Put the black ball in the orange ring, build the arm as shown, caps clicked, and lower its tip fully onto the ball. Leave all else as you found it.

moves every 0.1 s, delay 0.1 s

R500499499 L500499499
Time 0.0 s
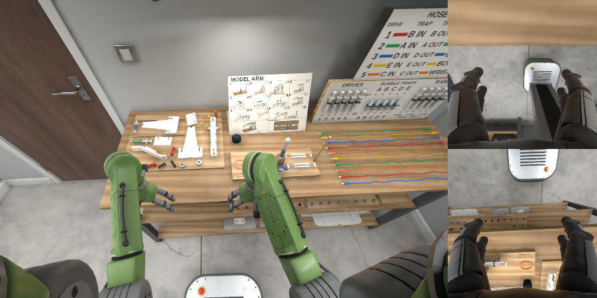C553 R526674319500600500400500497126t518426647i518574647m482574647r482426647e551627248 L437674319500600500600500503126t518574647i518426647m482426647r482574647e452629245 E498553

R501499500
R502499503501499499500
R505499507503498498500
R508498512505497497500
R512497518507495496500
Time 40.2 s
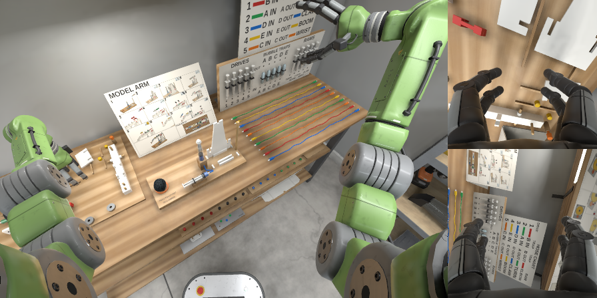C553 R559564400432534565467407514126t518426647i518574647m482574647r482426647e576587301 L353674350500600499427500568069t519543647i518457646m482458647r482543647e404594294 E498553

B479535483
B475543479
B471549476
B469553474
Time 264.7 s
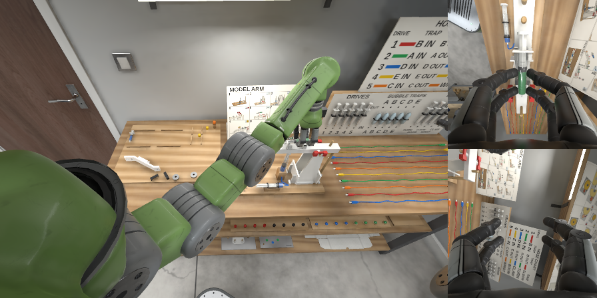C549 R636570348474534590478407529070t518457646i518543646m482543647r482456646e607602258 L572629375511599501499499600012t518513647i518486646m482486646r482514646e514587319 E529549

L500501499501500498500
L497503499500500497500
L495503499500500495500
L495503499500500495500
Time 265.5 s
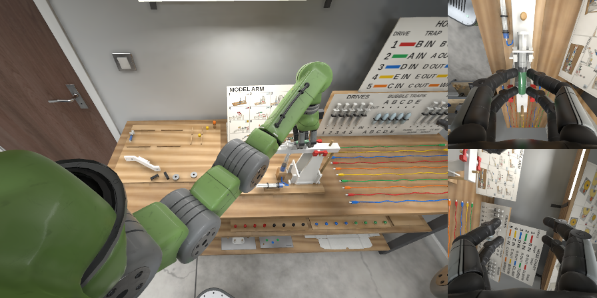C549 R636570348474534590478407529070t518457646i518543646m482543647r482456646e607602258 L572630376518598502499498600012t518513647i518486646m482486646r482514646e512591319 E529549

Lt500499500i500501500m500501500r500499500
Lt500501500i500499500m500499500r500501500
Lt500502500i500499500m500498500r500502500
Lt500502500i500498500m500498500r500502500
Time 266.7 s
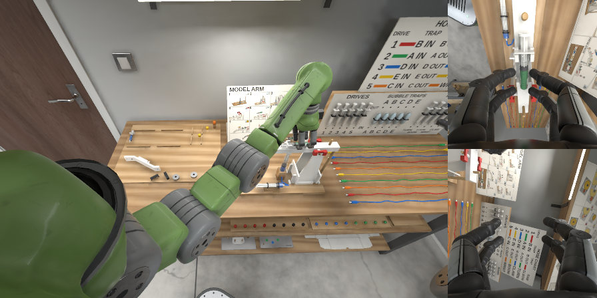C549 R636570348474534590478407529070t518457646i518543646m482543647r482456646e607602258 L572631376518598502499498600022t518519647i518481647m482482646r482519646e511591319 E529549

hold
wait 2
L492482499499497500500t500506500i500495500m500494500r500508501
L484468500498493500500t500511500i500489500m500488501r500515501
L474474502496483501500t500512500i500488500m500487501r500512500
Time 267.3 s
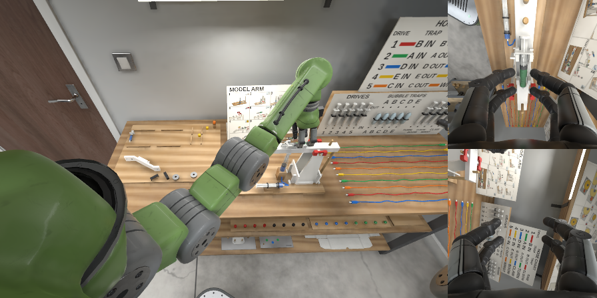C549 R636570348473534590478407529070t518457646i518543646m482543647r482456646e607602258 L570626375518598502496499600027t518522647i518479647m482480646r482524647e511590318 E529549

L465490504494473502500r500506500
L461498505493468503500
L462500505492467503500
L462502505493467503500
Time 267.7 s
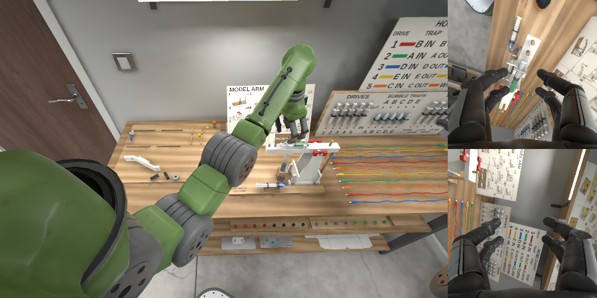C549 R636570348473534590478407529070t518457646i518543646m482543647r482456646e607602258 L556622377515599500457507590047t518532647i518469647m482469647r482532647e504585318 E529549

L463502504493467503500
L464503503494468503500e483498500
L464504502494468503500e484503501
L464505501494468503500e485504501
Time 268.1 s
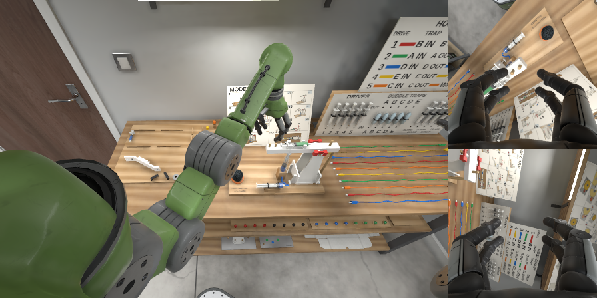C549 R636570348473534590478407529070t518457646i518543646m482543647r482456646e607601258 L541623379512599497419512558048t518532647i518468647m482469647r482532647e496583317 E529549

L465506500494467503500e485504501
L465507500494467504500e485503500
L466508499495468504500e486504499
Re500500501 L467509498495468504500e486504497
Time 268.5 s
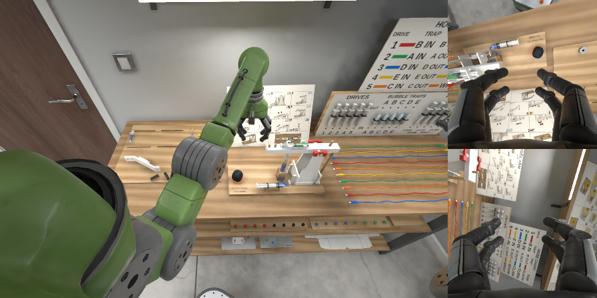C549 R636570348473534590478407529070t518457646i518543646m482543647r482456646e607602258 L526627379510599494401510511048t518532647i518468647m482469647r482532647e489586316 E529549

L467511497495467503500e486507498
L468511497495467504500e486507497
L468512496495467504500e487507496
L468512496496468504500e487507496
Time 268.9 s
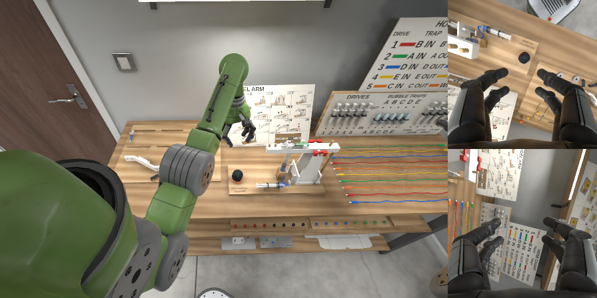C549 R636570348473534590478407529070t518457646i518543646m482543647r482456646e608602258 L512631378508599491408504462048t518532647i518468647m482469647r482532647e482589314 E529549

L468513495496468504500e487508495
L469513495496467504500e488509495
Re501499502 L470514495496467504500e488510496
L470515495496468504500e489508495
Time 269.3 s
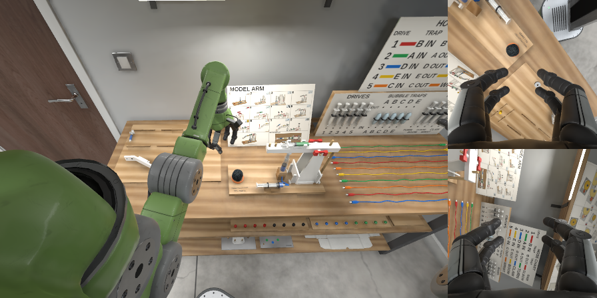C549 R636569348473534590478407529070t518457646i518543646m482543647r482456646e608601258 L499636377508599489437497422048t518532647i518468647m482469647r482532647e476591310 E529549

Re500498501 L470514495496468504500e489509497
L470515495496467504500e489508496
L470516495496467504500e489507496
L470515495496468504500
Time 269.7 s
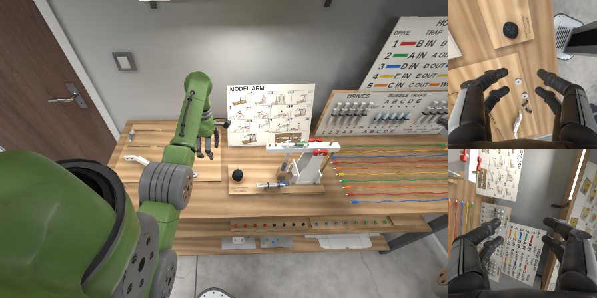C549 R636569348473534590478407529070t518457646i518543646m482543647r482456646e608601258 L486643375508599487483489402048t518532647i518468647m482469647r482532647e471595308 E529549

L470516495496468504500
L470516496496468504500
L471515496496468505500
L471515497496467505500
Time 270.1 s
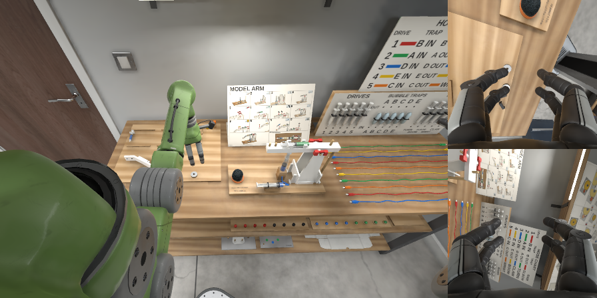C549 R636569348473534590478407529070t518457646i518543646m482543647r482456646e608601258 L473650373509598485532483407048t518532647i518468647m482469647r482532647e466597306 E529549

L471516497496468504500
L470515497496468504500
L470515497496468505500
L470515498496468505500
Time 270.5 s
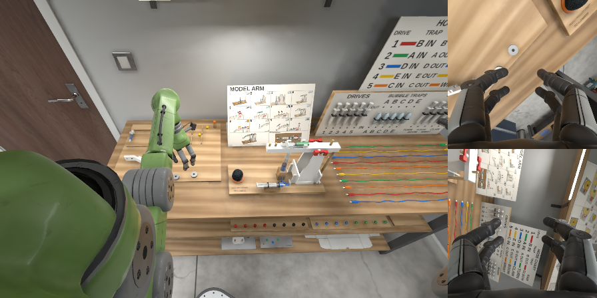C549 R636569348474534590478407529070t518457646i518543646m482543647r482456646e608601258 L460657372511598483573481435048t518532647i518468647m482469647r482532647e461597305 E529549

L471515498496468505500
L471514499495468505500
L470514499495468506500
L470514499496468506500
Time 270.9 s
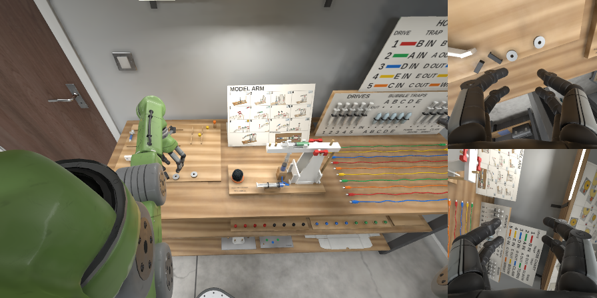C549 R636569348474534590478407529070t518457646i518543646m482543647r482456646e608601258 L448664372513597481596483479048t518532647i518468647m482469647r482532647e456597308 E529549

L471514499496468505500
L471514499495468505500
L470514499495468506500
L472513500495470506500
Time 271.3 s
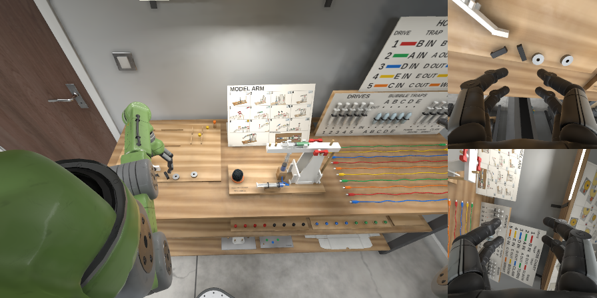C549 R636569348474534590478407529070t518457646i518543646m482543647r482456646e608601258 L435671372515597480596491528048t518532647i518468647m482469647r482532647e450598311 E529549

L475511500496473505500
L484507500497483504500
L493503499499493502500
L498500499500498501500
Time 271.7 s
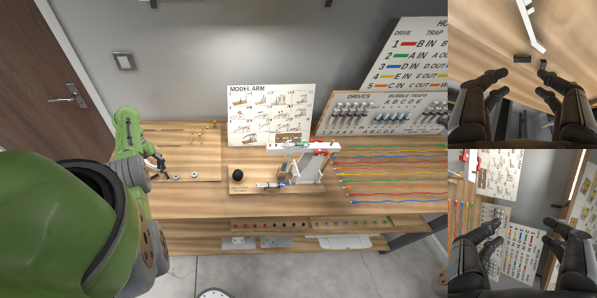C549 R636569348474534590478407529070t518457646i518543646m482543647r482456646e608601258 L426675372516596479581500558048t518532647i518468647m482469647r482532647e445600315 E529549

L500499499501499501500
hold
L500499498500500500500
hold
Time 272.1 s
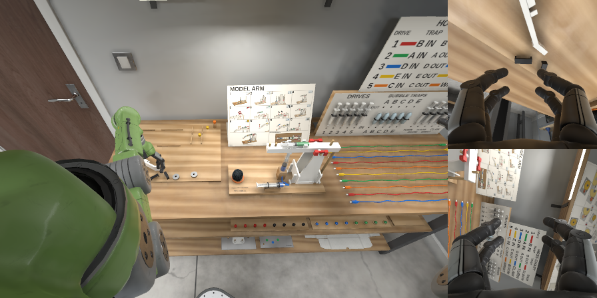C549 R636569348474534590478407529070t518457646i518543646m482543647r482456646e608601258 L426675372515597479580500560048t518532647i518468647m482469647r482532647e445600314 E529549

hold
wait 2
L501499499
L502499499
L502499499
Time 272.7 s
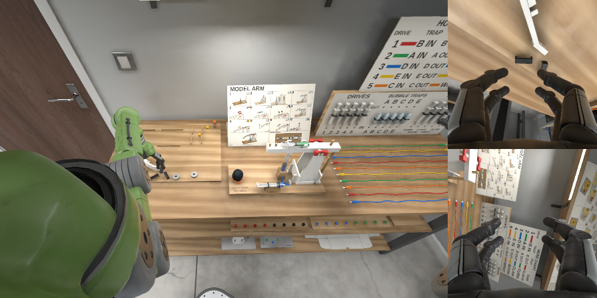C549 R636569348474534590478407529070t518457646i518543646m482543647r482456646e608601258 L426675372515597479580500560048t518532647i518468647m482469647r482532647e445600315 E529549

hold
hold
Re500498501 L500511499e500512501
L501522499
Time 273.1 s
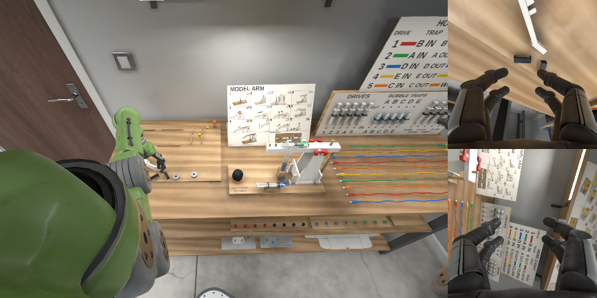C549 R636569348474534590478407529070t518457646i518543646m482543647r482456646e608601258 L426675372515597479580500560048t518532647i518468647m482469647r482532647e445600314 E529549

L501525499
L501521500
L500513499
hold
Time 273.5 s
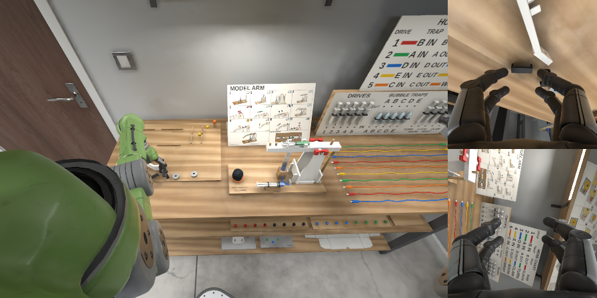C549 R636568348474534590478407529070t518457646i518543646m482543647r482456646e608600258 L427684372516596479580500560048t518532647i518468647m482469647r482532647e445605316 E529549

L500499498
hold
Lt500497500i500503500m500503500r500497500
Lt500494500i500508500m500505500r500491500
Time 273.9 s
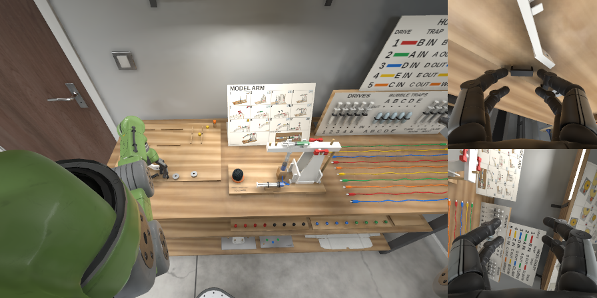C549 R636568348474534590478407529070t518457646i518543646m482543647r482456646e608600258 L427685372515597479580500560048t518532647i518468647m482469647r482532647e445606315 E529549

Li500505500m500505500r500490500
Lt500494500i500505500m500505500r500495500
Lt500495500i500505500m500505500r500496500
Lt500493498i500510498m500510498r500490498
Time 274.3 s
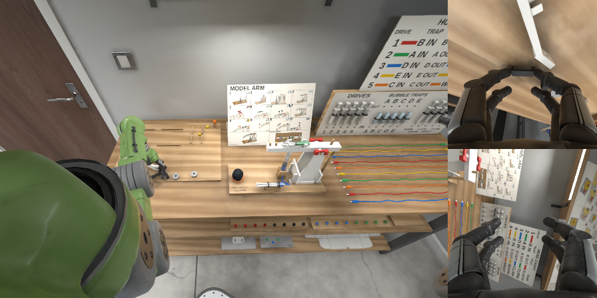C549 R636568348474534590478407529070t518457646i518543646m482543647r482456646e608600258 L427685372515597479580500560036t518526647i518474647m482474647r482524647e445606315 E529549

Lt500480492i500529489m500527489r500472488
Lt500470485i500542477m500539478r500460477
Lt500476489i500535483m500524487r500475486
Lt500483493i500528488m500507497r500493497
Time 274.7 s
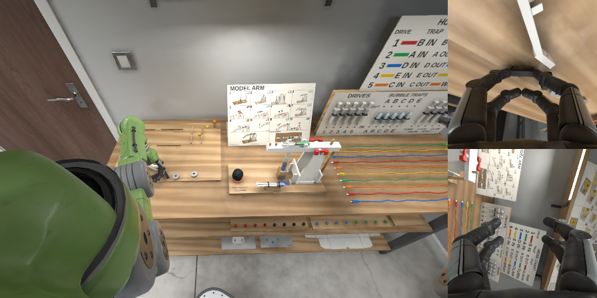C549 R636568348474534590478407529070t518457646i518543646m482543647r482456646e608600258 L427685372515597479580500560031t518522646i518476646m482494640r482504639e445606315 E529549

Lt500487496i500521493m500501501r500499501
Lt501490497i500517494m500498502r500503502
Lt501491498i500515496m500496502r500504502
R499501499501500498500t500503500i500497500m500497500r500503500 L500497499t500493498i500511497m500494502r500507503
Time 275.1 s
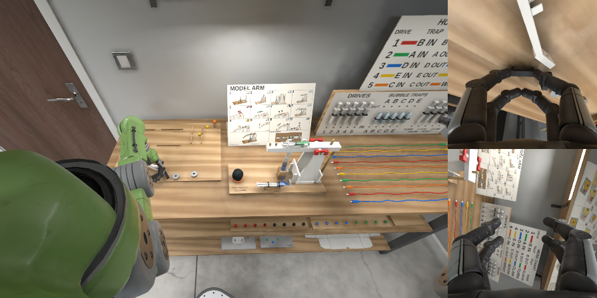C549 R636568348474534590478407529070t518457646i518543646m482543647r482456646e608600258 L427685372515597479580500560032t518524646i518476646m482492642r482506641e445606315 E529549

R493510504503501486500t500509500i500491500m500492500r500509500e500502501 L501483499500501500500t500494498i500509497m500493502r500507502e502499498
R486520509504501474500t500512500i500488500m500488500r500512500e491509502 L506468500501503500500t500495498i500507498m500493502r500506502e506499494
R482525510505502469500t500512500i500488500m500488500r500512500e485513502 L522465503504512500500t500493498i500509498m500497501r500502501e515500491
R481525509505502467500t500512500i500488500m500488500r500512500e483516500 L541468505505521499500t500490497i500514496m500504499r500496499e523499491
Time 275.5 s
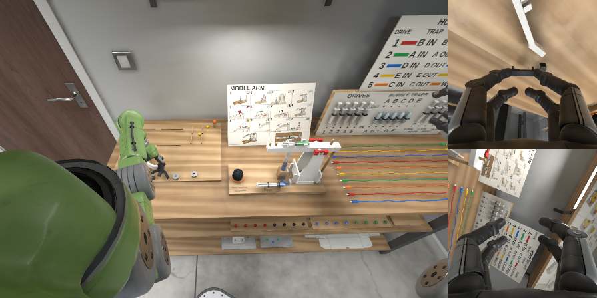C549 R633574351483536592455415525051t518467646i518534646m482535647r482465647e603604258 L429677373514597480583499556033t519524646i518476646m482484644r482513644e446606313 E529549

R481526508504502467500t500512500i500488500m500488500r500512500 L553471506506527499500t500484495i500522492m500513495r500488495
R480527508502501467500t500510500i500489500m500488500r500512500 L557473507506529500500t500483494i500524491m500514494r500487494
R479528506500500467500t500504499i500494498m500493498r500506498 L557472507506529500500m500510496r500490496
R477527505499500467500t500501500i500499500m500499500r500501500 L557471506506529500500t500486496i500520494m500501500r500498500
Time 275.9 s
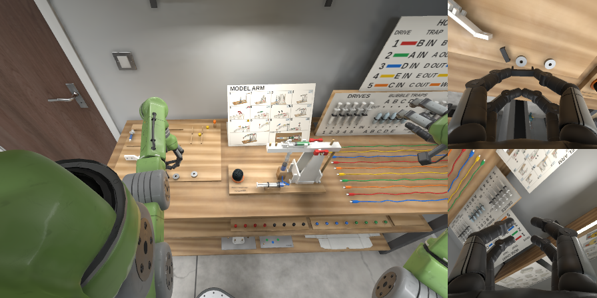C549 R625586355502536593419446523024t518480646i518521647m482521647r482479647e590617258 L451665376507599485598496519031t519523646i518476646m482493641r482505641e457605309 E529549

R473528503497500467500t500501500i500498500m500498500r500502500 L556470505506529500500t500489497i500516495m500498501r500502501
R470528501496499468500t500507498i500490497m500490497r500510497 L555468503505528501500t500491498i500513497m500496502r500504502
R469529500495498468500t500501500i500499500m500499500r500501500 L554466502504527502500t500493498i501511497m500494502r500506502
R468531498494498468500t500502499i500497499m500497499r500503499e482512492 L554465501504526502500t500494499i501508498m500493503r500507503e523489504
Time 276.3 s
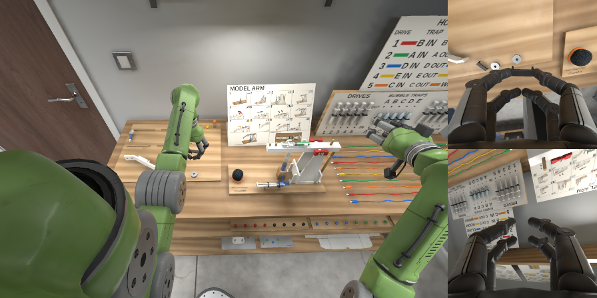C549 R614598357519535592403492523015t518484645i518515645m482515645r482485645e575630253 L475651379500600493597499477032t519524647i518476646m482490643r482508642e467601307 E529549

R466531496494498468500t500497501i500504502m500504502r500497502 L553466500504525502500t500495499i501507499m500493503r500507503
R463532495494498468500 L553465499504525502500i501507499m500495502
R461532493492498468500m500502501 L552465497503525503500i501507499
R459533492491497468500t500500501 L553466496503524504500t500496499i501506498m500498500r500502500
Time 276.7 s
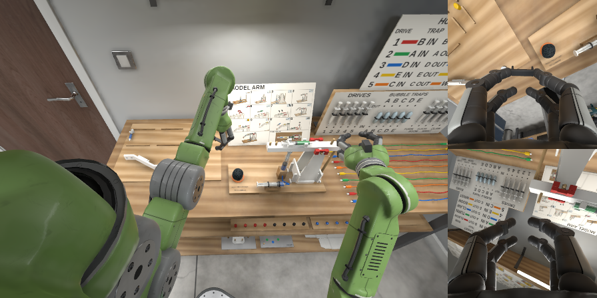C549 R599611355532532589410540518019t518482646i518517646m482518646r482483646e561639244 L498636380494600500581505442033t519524647i518475647m482483646r482515645e477594308 E529549

R459533491491497469500 L554469494504524505500i501505498m500497500r500502500
R459532490490497470500 L555472493504524505500i501505498r500502500
R458531490490496469500 L558477493503524506500t500494498i501508498m500501499r500499499
R458531490490495469500 L560482492503524507500t500491498i501513497m500507498r500494498
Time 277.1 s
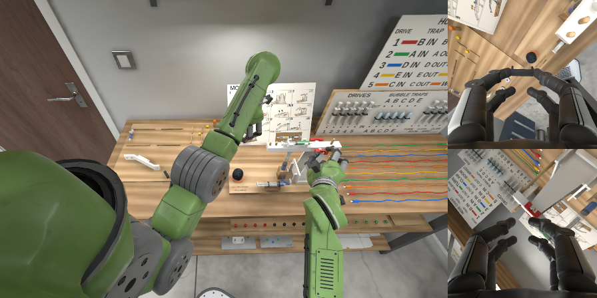C549 R581625352542527586439579505020t518482647i518518646m482518646r482482646e553645231 L522623378487599509554514417033t519524647i518475647m482480646r482517645e490586310 E529549

R459531491489495470500e498502488 L560492491503524509500t500488496i501518495m500511496r500489496e541498504
R460529492489495470500e499500493 L560500491502524509500t500487496i501519494m500511496r500489496e543503503
R462527493489495470500e499499495 L555507491502521508500t500489496i501516495m500505498r500495498e540501501
R464525494489495470500e500499498 L545509492502517507500t500492498i501513497m500497502r500503502e533498499
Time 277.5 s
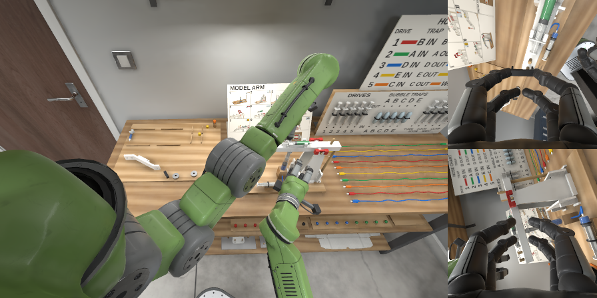C549 R563639348547521586481597487019t518482647i518518646m482518646r482482646e550646223 L548620375478596517519521404032t519523647i518476647m482491642r482506642e508583312 E529549

R467522496489495470500 L527507495501511505500t500494498i501510498m500493503r500507503
R470519498489494470500 L511503498t500495499i501508498m500492503r500508503
R473517502489494470500 L502502500501501499500t500496499i502507498m500494502r500506502
R477515505489495469500 Li502506498m500495501r500505501
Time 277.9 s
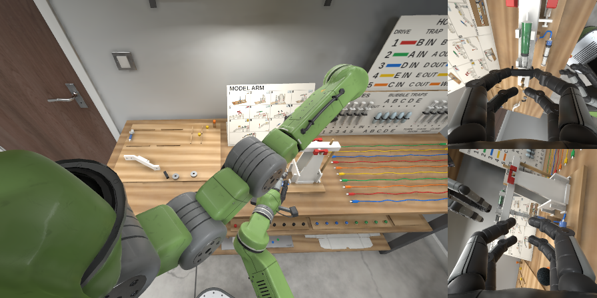C549 R549648347548513587527592471019t518482647i518518646m482518646r482482646e549647222 L558623374474594521504523403033t519524647i518475647m482484645r482513644e517582311 E529549

R483511508489495469500 Li501505499
R488508510489495470500 Li502507498m500499500r500501500
R492505513490495470500 Lt500493498i502511497m500504499r500496499
R496503516491495470500 L500499498t500490497i502515496m500508498r500492498
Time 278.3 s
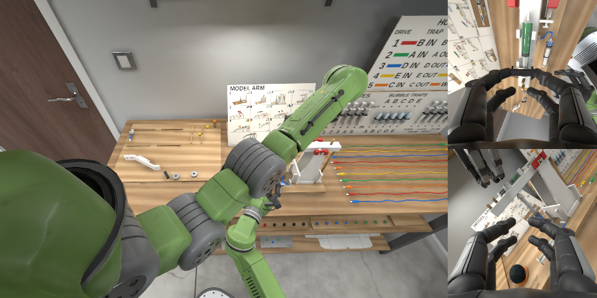C549 R542653351546505588567564461019t518482647i518518646m482518646r482482646e548647226 L558624374475594522504523403033t519524647i518475647m482481645r482516645e518583311 E529549

R500501519491496469500 Lt500489497i502515496m500508498
R502498521492496469500 Lt500490497i502514496m500504498r500496498
R504496522493497470500 Lt500492497i502511497m500498500r500502500
R506496520494498473500 Lt500494498i502508498m500495501r500505501
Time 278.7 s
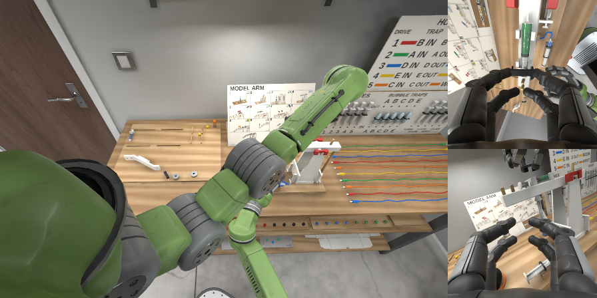C549 R542653360541496591589521460019t518482647i518518646m482518646r482482646e546646232 L558623374475594522504523403032t519524647i518476647m482489643r482509643e518583311 E529549

R505497513496498483500 Lt500495498i502507498m500494502r500506502
R502498505498499493500 Li502508498m500497501r500503501
Lt500491498i502512497m500503500r500497500
R500499499500500499500 Lt500488497i502517495m500508497r500492497
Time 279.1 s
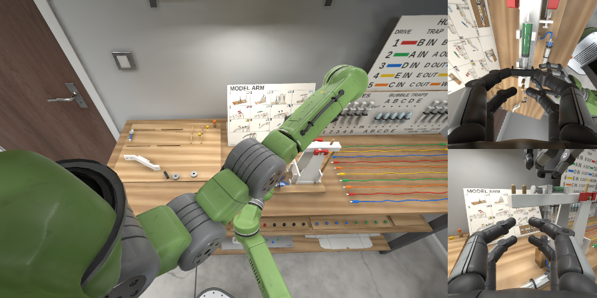C549 R544652365539491592592499461019t518482647i518518646m482518646r482482646e545645236 L558624374475594522505523403033t519524647i518475647m482483645r482514645e517583311 E529549

Lt500486496i502520494m500510497r500490496
Lt500488496i502517495m500505498r500495498
Lt500491497i502513496m500498501r500502501
Lt500493498i502510497m500493502r500507503
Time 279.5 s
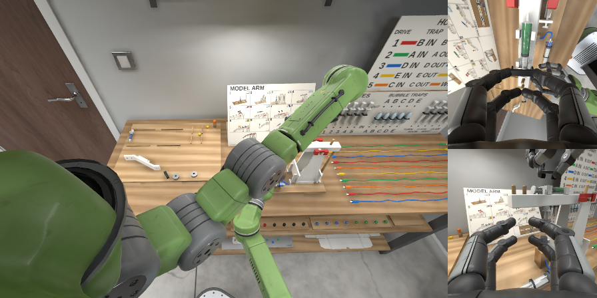C549 R544652366539491592592498461019t518482647i518518646m482518646r482482646e545645236 L558623374475594522505523403032t519523647i518476647m482491642r482506642e518583311 E529549

R499499499 Lt500495499i502508498m500492503r500508503
Li502507498m500493502r500507502
Lt500496499i502506499m500495502r500505502
L498499498i502506499
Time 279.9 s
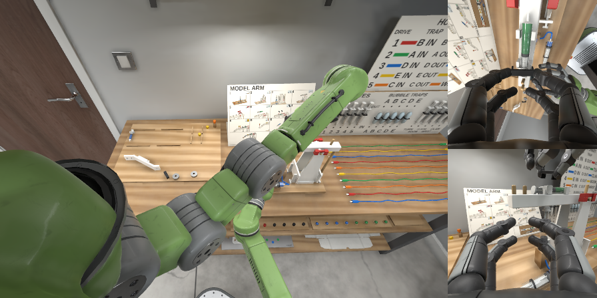C549 R544652366539491592592498461019t518482647i518518646m482518646r482482646e545645236 L558623374475594522505523403033t519524647i518475647m482483645r482514645e517583311 E529549

Lt500494498i502507498m500499500r500501500
Li502508498m500501499r500499499
Li502508498
Lt500493498i502511497m500503499r500497499
R501498504 Lt500490497i502515496m500506498r500494498
